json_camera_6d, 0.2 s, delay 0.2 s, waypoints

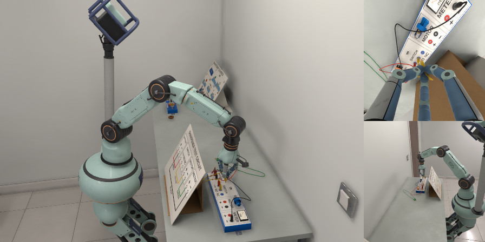R 192 234 1442, -8 83 55, -98 4 -20, 0, tips 0 -9 147, 7 4 147, -7 4 147. Base. Camera 1054, -4 -88 -47
{"arm": {"position": [0.192, 0.234, 1.442], "rotation": [0.184, 0.550, -0.815, -0.980, 0.037, -0.196], "gripper": 0.000, "thumb": [0.000, -0.009, 0.147], "index": [0.007, 0.004, 0.147], "middle": [-0.007, 0.004, 0.147]}, "base": [0.000, 0.000, 0.000]}

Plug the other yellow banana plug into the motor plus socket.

{"arm": {"position": [0.185, 0.291, 1.433], "rotation": [0.075, 0.463, -0.883, -0.989, -0.081, -0.127], "gripper": 0.000, "thumb": [0.000, -0.001, 0.143], "index": [-0.006, -0.004, 0.139], "middle": [0.004, -0.002, 0.140]}, "base": [0.000, 0.001, 0.000]}
